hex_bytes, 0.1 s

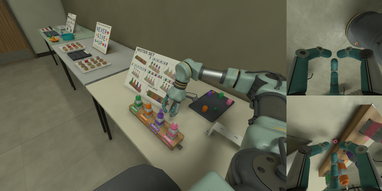R 144 494 457, -19 97 -18, -74 -26 -62, 26, tips 0 -21 146, 18 11 146, -18 11 147. L -439 366 84, 0 100 0, 94 0 35, 15, tips 0 16 132, 14 -8 132, -14 -8 132. Base. Camera 572, 0 64 77, 100 0 0

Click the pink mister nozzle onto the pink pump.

7FC80483B800800800D16800800800800800800800800800800800800800800800E3C800800800800800800800800800800800800
